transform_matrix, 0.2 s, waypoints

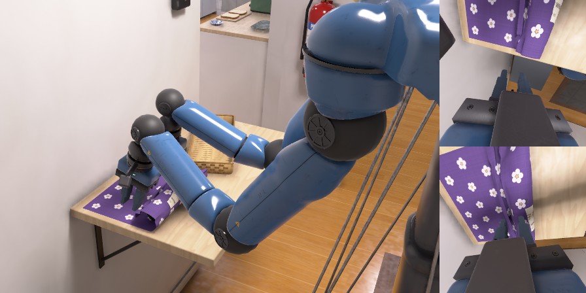R 574 -184 101, 9 -2 -100, -99 9 -9, 26. L 585 -14 112, 27 -2 -96, -96 8 -27, 26. Base. Camera 28 864 828, 30 -83 -48, -93 -36 3
right matrix: -0.092 -0.992 0.088 0.574 -0.996 0.091 -0.018 -0.184 0.010 -0.089 -0.996 0.101; gripper: 0.026
left matrix: -0.088 -0.959 0.268 0.585 -0.996 0.084 -0.024 -0.014 0.000 -0.269 -0.963 0.112; gripper: 0.026
base: 0.000 0.000 0.000

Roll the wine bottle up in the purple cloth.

right matrix: -0.092 -0.993 0.072 0.546 -0.996 0.091 -0.006 -0.169 0.000 -0.072 -0.997 0.092
left matrix: -0.089 -0.958 0.271 0.539 -0.996 0.085 -0.025 0.006 0.001 -0.272 -0.962 0.111; gripper: 0.050
